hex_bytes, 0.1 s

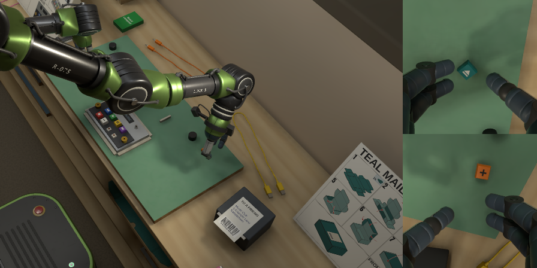R 151 1132 785, 1 100 0, 50 -1 87, 33, tips 0 -26 146, 12 24 147, -12 24 147. L -265 1160 1127, 0 100 0, -51 0 86, 33, tips 0 26 146, 12 -24 147, -12 -24 147. Base. Camera 1215, 8 80 59, 99 -10 0

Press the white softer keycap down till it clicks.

8267FD8018087FBA36BDF800800800800800800800800800800800800800800800BC2800800800800800800800800800800800800
